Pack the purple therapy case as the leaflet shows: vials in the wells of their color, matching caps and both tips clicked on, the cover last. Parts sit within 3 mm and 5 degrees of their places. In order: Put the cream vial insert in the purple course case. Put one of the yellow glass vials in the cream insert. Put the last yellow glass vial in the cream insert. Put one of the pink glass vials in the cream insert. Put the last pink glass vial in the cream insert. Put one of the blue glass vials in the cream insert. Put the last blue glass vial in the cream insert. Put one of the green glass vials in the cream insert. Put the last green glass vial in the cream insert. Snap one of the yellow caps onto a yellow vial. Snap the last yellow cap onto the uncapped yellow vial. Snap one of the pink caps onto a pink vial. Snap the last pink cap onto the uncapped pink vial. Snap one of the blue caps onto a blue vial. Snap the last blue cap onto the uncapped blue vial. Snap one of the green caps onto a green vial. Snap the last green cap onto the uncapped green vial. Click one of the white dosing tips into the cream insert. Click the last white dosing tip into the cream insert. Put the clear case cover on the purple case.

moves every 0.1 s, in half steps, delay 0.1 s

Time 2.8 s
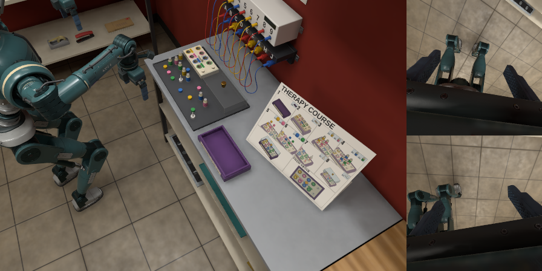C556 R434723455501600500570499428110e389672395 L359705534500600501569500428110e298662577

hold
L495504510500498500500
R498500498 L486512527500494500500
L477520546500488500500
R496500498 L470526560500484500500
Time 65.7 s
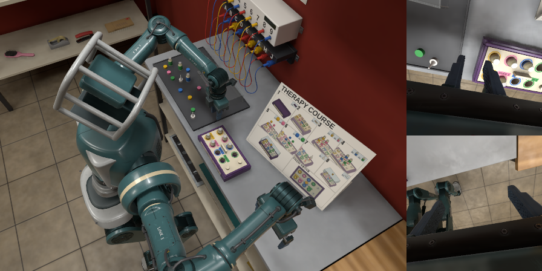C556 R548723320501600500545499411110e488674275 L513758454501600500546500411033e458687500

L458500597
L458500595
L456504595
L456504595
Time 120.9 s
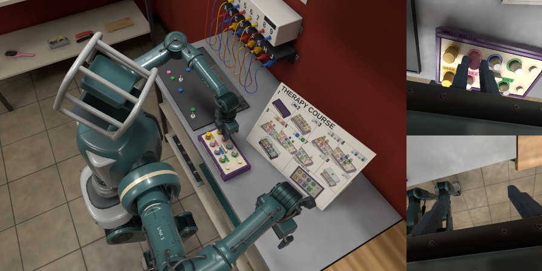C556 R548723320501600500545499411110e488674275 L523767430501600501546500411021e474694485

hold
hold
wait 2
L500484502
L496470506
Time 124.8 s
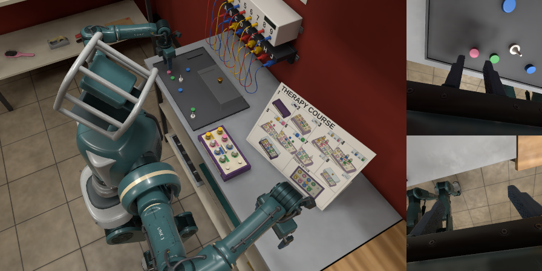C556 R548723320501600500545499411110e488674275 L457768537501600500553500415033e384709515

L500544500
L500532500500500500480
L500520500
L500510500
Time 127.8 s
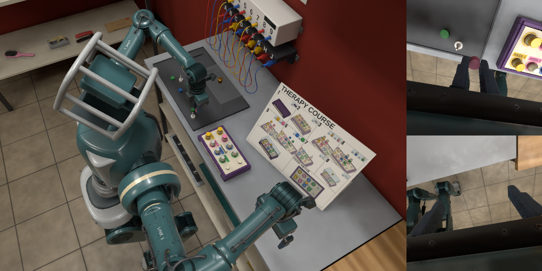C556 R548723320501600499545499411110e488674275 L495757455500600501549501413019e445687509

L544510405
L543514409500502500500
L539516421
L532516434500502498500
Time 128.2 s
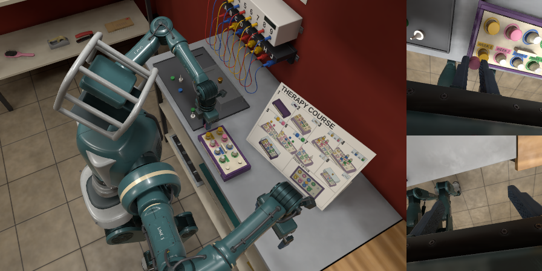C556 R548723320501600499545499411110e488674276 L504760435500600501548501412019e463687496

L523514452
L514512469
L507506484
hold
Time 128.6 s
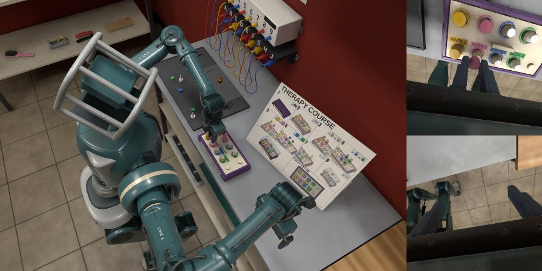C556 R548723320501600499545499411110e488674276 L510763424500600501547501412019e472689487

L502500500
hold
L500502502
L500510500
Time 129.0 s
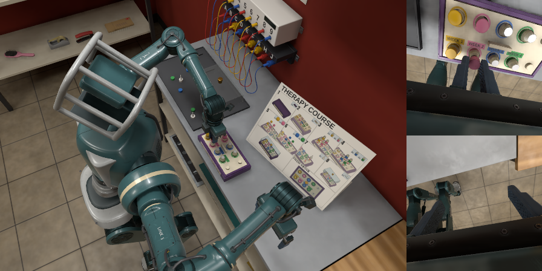C556 R548723320501600500545499411110e488674275 L510763424501600501547501412019e472689486

L500516500500502500500
L500518500
L500518502
L500520500e504506498
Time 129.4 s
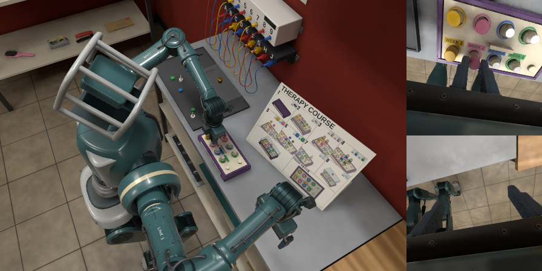C556 R548723320501600500545499411110e488674275 L510766424501600501546501411019e473691486

L500520500e504504496
L500520500
L500524502
L500528502
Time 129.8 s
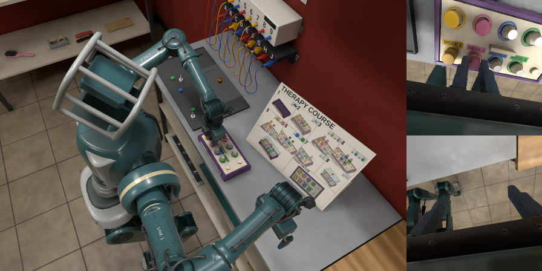C556 R548723320501600500545499411110e488674275 L510768424501600501546500411019e473691486

L500530502
hold
hold
L498516500
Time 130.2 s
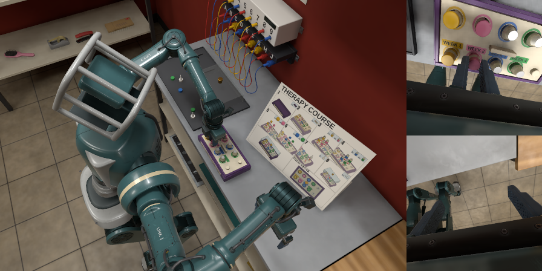C556 R548723320501600500545499411110e488674275 L510769424501600501546500411019e474692486

L498502500
L498494500
L498486500
hold
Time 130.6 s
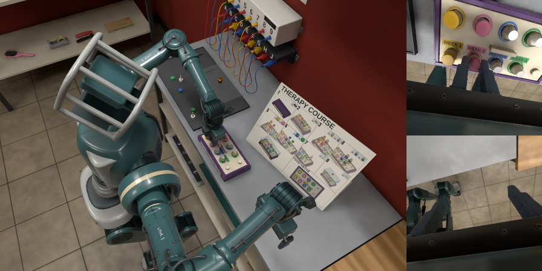C556 R548723320501600500545499411110e488675275 L510768424501600501546501411019e473691486

L500494500
hold
hold
L500506500
L500512500500500500514
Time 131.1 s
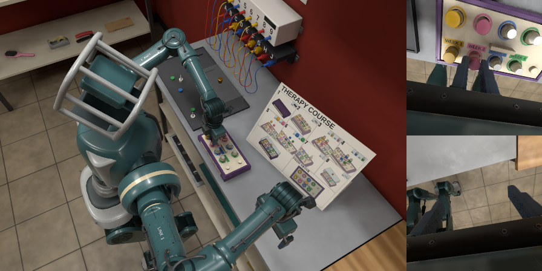C556 R548723320501600500545499411110e488674276 L510767424501600501546501411019e473691486

L500510500
hold
hold
hold
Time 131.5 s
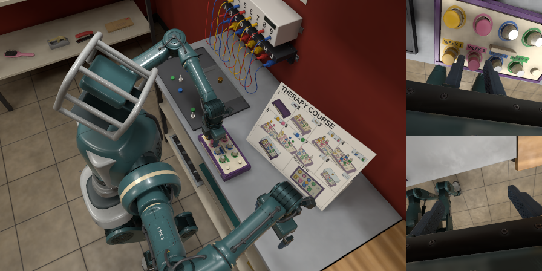C556 R548723320501600500545499411110e488674275 L510768424501600501546501411033e473691486

hold
L500484500
L498468504
L489462525
L477464551
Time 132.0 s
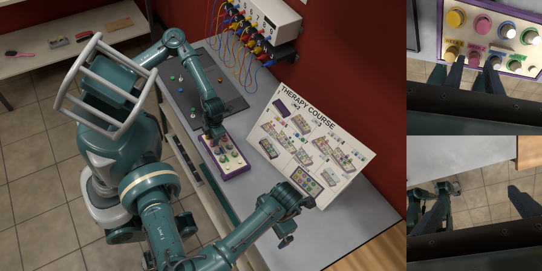C556 R548723320501600500545499411110e488674275 L510765424501600501546501411033e473690486

L465474578e440484562
L456484595e424490571
L452492601e412496574
L452494603e406504568
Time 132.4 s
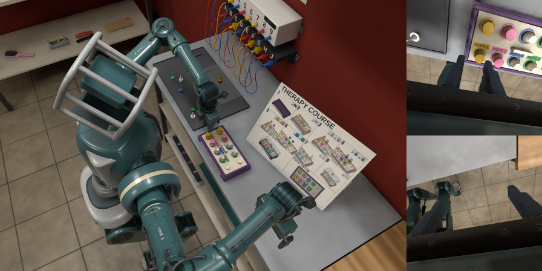C556 R548723320501600500545499411110e488674275 L503759439501600501546500411033e460687498

L452498603e402510562
L452502603e399516554
L452504603500498502500e397518546
L452506603e398520536
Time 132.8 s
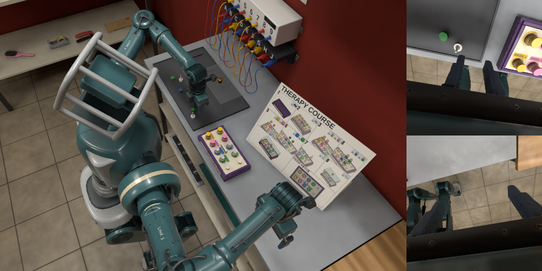C556 R548723320501600500545499411110e488674275 L493759461501600500546500411033e439689512

L452506603
L452508603
L452512603
L454516601
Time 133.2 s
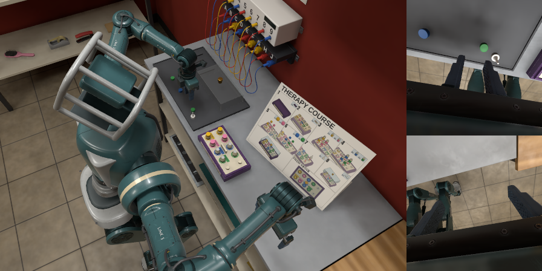C556 R548723320501600500545499411110e488674275 L483760483500600500547500412033e417694518

L459518589
L466518572
L477516551
L484514535
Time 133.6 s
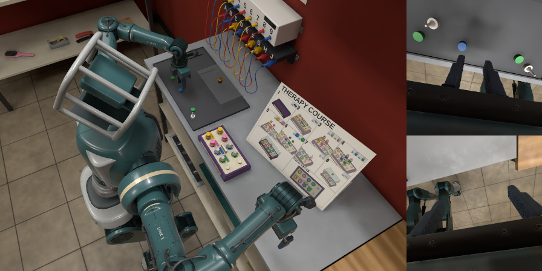C556 R548723320501600500545499411110e488674275 L475763501501600500547499412033e401701519

L493508518
L498502506
hold
hold
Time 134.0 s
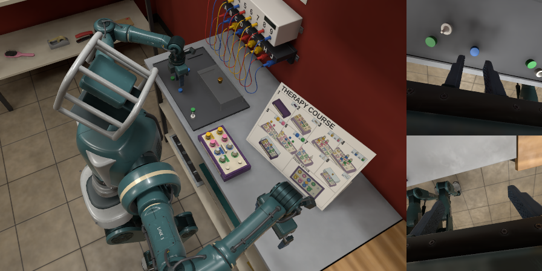C556 R548723320501600500545499411110e488674275 L473765506500600500547500412033e398703519

hold
L500516500
L500534498
L500548498e506502502
L500552500e510500501
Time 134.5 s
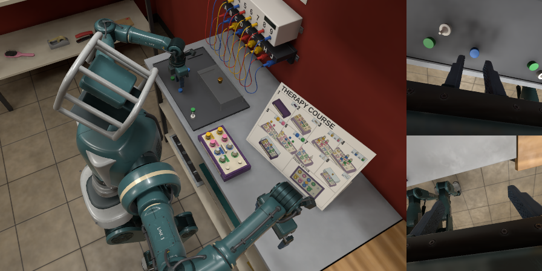C556 R548723320501600500545499411110e488674275 L473768506500600500547500412033e399703519

L500544500
L500534500500500500480
L500518500
L500508500
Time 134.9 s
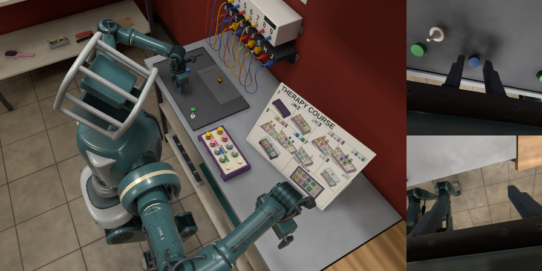C556 R548723320501600500545499411110e488674275 L473778506500600500547500412031e401704519

hold
L500502500
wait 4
L502488496500500500490
L505470490
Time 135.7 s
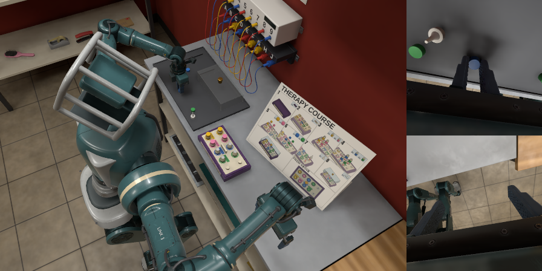C556 R548723320501600500545499411110e488674275 L473778506500600500547500412019e401704519

L516454475
L529448458
L542448437
L553454421
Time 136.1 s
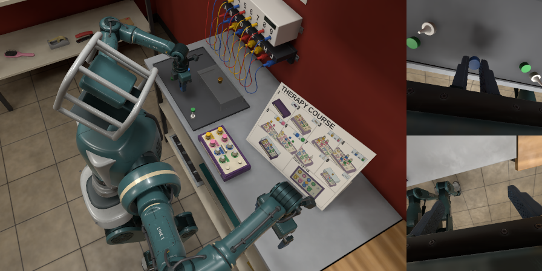C556 R548723320501600500545499411110e488674275 L477769499500600500547500412019e404702519

L559462410e590460492
L560470408e593460486
L560476408e599468478
L560482406e598474472
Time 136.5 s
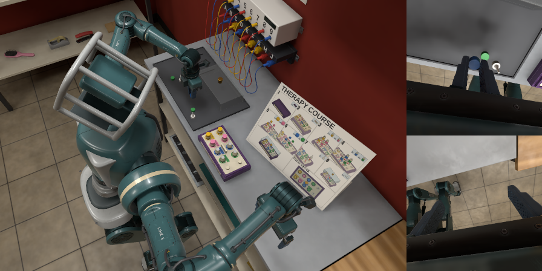C556 R548723320501600499545499411110e488674275 L489761481500600501547501412019e422694518

L562488406e600478464
L562490404e599482456
L562492404e597486448
L562496406e593492442
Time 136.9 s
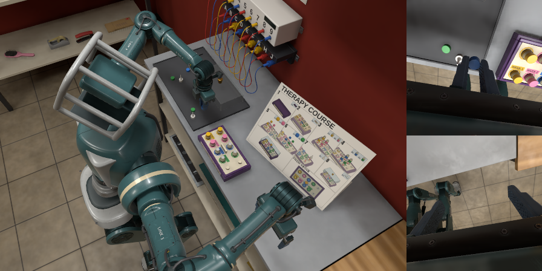C556 R548723320501600499545499411110e488674275 L502759460500600501547501412019e444689510

L562500406e588496436
L562502406e584498429
L562506404
L560510406
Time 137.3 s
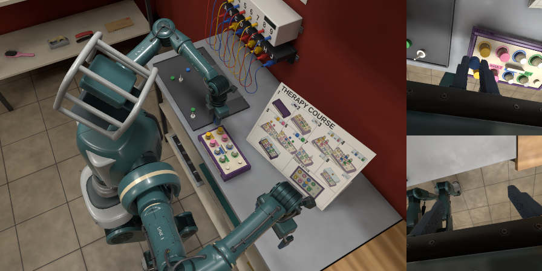C556 R548723320501600499545499411110e488674275 L515759440499600501547501412019e463688496

L553512419
L544514435
L533514454
L522512469500502498500
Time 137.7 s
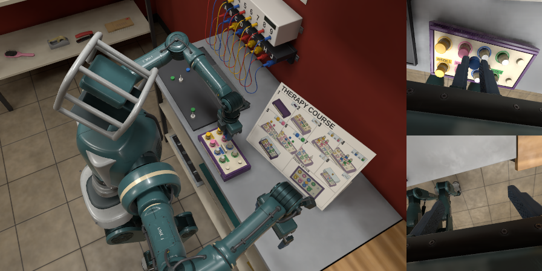C556 R548723320501600499545499411110e488674275 L526761424500600501547501412019e476691481

L511506485
L504502496
hold
hold
L500508500
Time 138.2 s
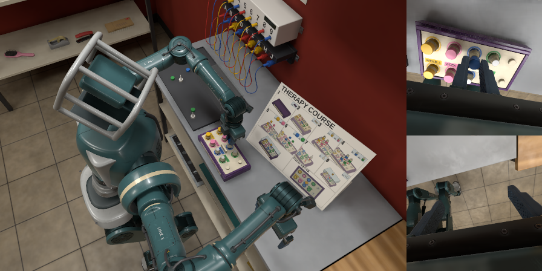C556 R548723320501600500545499411110e488674275 L528763421500600501546500411019e479692477

L500516500
L500520500
L500518500
L500520500
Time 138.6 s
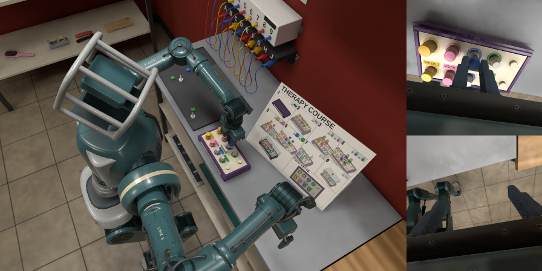C556 R548723320501600500545499411110e488674275 L528765421500600501546500411019e480694476

L500520502
L500520502
L500524502
L500530502
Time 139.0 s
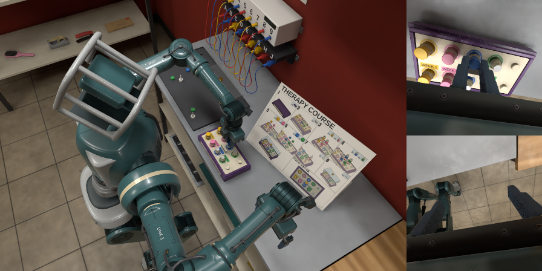C556 R548723320501600500545499411110e488674275 L528767421501600501546500411019e480695476

L500532502
L500532502
L500530502
L500516502
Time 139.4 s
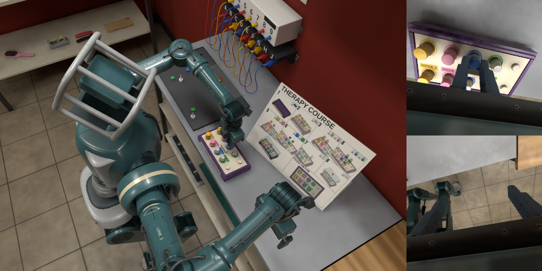C556 R548723320501600500545499411110e488674275 L528768421501600501546500411019e480695476

L500504502
L500494502
L500488500
L500488500
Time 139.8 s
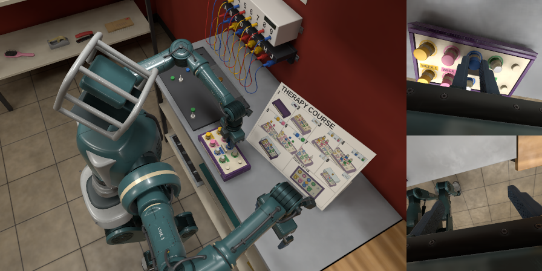C556 R548723320501600500545499411110e488675275 L528768421500600501546500411019e480695477

L500494500
hold
hold
L500506500e500494498
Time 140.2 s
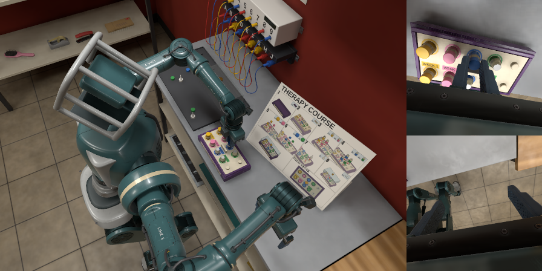C556 R548723320501600500545499411110e488674275 L528766421500600501546500411019e480695477

L500510500500500500514
L500508500
hold
hold
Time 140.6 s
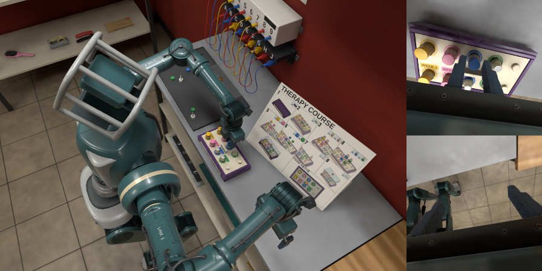C556 R548723320501600500545499411110e488674275 L528768421500600501546500411032e480694476

hold
hold
L500486500
L498470506
L490464527
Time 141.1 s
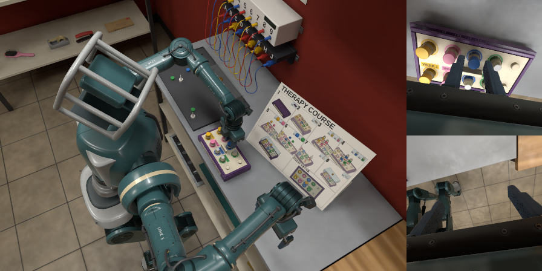C556 R548723320501600500545499411110e488674275 L528766421500600501546500411033e480694476

L479468549
L470472574
L463478590
L462486599
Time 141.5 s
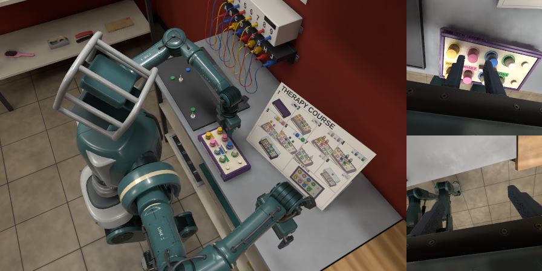C556 R548723320501600500545499411110e488674275 L523759433501600501546500411033e474690485

L462490599
L460494597e430492562
L460496599
L462496599
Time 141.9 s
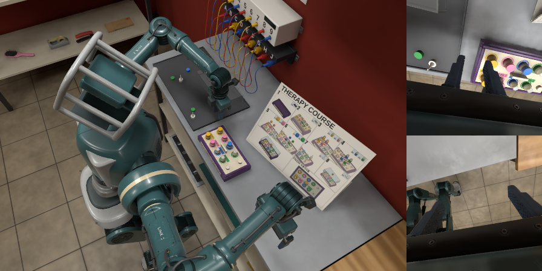C556 R548723320501600500545499411110e488674275 L515757454501600500546500411033e460689500

L462498599
L462500599
L462500599
L462502597e428508530
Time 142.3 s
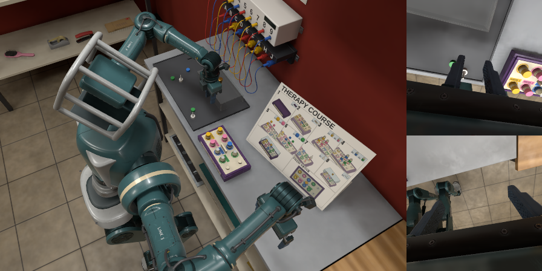C556 R548723320501600500545499411110e488674275 L507757475501600500546500411033e443690511

L462504599e431506524
L462504599500498500500
L460506599
L460506597
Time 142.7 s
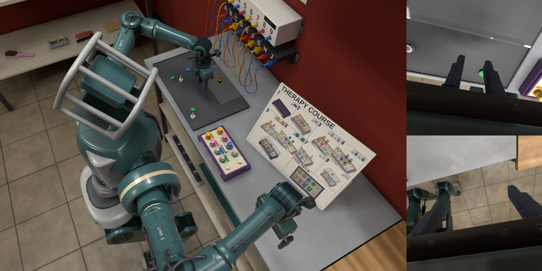C556 R548723320501600500545499411110e488674275 L499757496501600500547499412033e428693516

L462508597
L462510599
L462512599
L462514597e466508502
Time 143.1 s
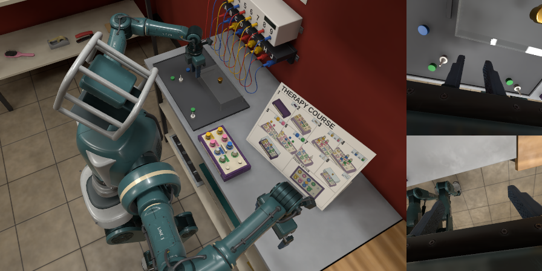C556 R548723320501600500545499411110e488674275 L491759516501600500547499412033e416697519

L464516594
L469518582
L474518568
L481516549
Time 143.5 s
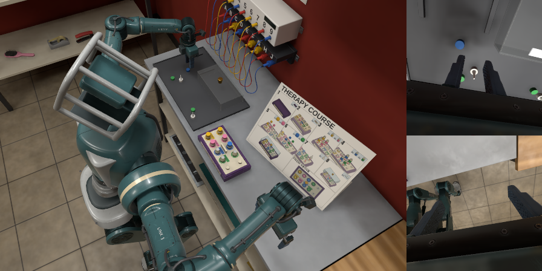C556 R548723320501600500545499411110e488675275 L484762535501600500547499412033e410700519

L486512533
L493508516
L498504506
hold
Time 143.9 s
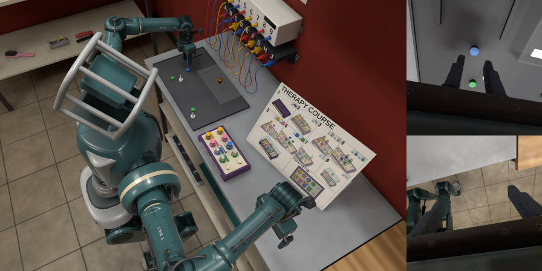C556 R548723320501600500545499411110e488674275 L481765541501600500547499412033e409701520

hold
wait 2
L500516500
L500532500
L500548500
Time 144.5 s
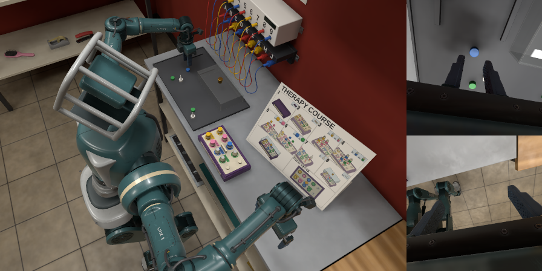C556 R548723320501600500545499411110e488674275 L482767541501600500547500412033e409702520

L500552498
L500544500
L500532500500500500480
L500520500
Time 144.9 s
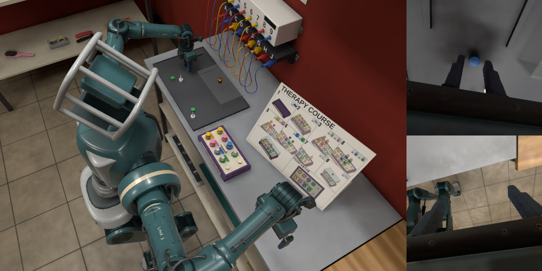C556 R548723320501600500545499411110e488674275 L482776541501600500547500412033e411704520

L500510500
hold
hold
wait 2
L502486498502500500490
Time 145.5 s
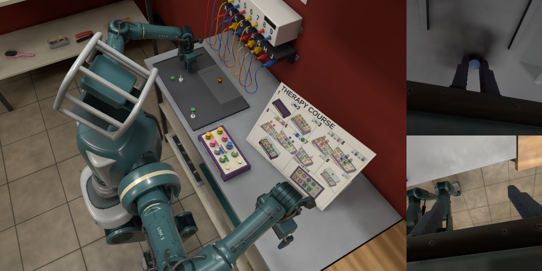C556 R548723320501600500545499411110e488674275 L482778541501600500547500412019e411705520

L502468494
L505450486500500500500e494480498
L508438471
L513434449
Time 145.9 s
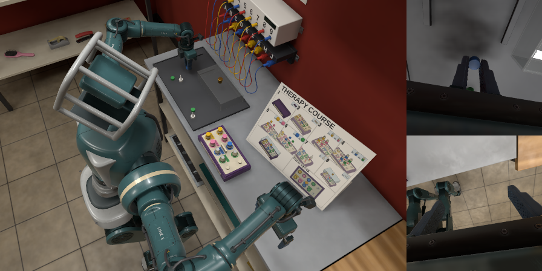C556 R548723320501600500545499411110e488674275 L482771539501600501547500412019e410703520

L518434431
L523442418
L525452410
L524464404e522476497
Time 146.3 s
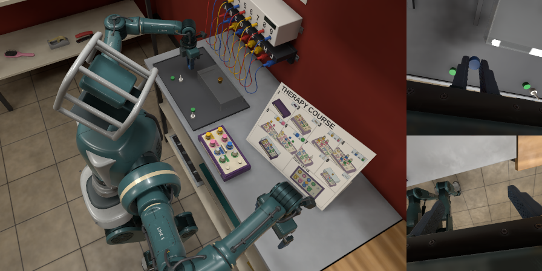C556 R548723320501600500545499411110e488674275 L486758524501600501547500412019e410699519

L526470402
L528476400
L528482400
L526486400
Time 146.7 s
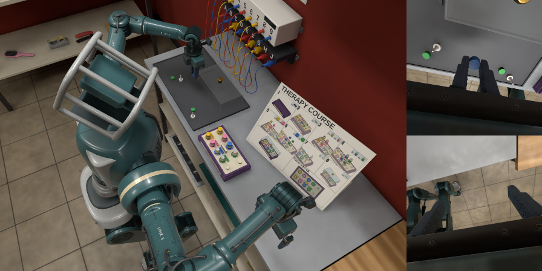C556 R548723320501600499545499411110e488674275 L491752503501600501547501412019e416694518

L526490398e553474487
L528492398e561472482
L530494398e567476478
L528498398e569480474
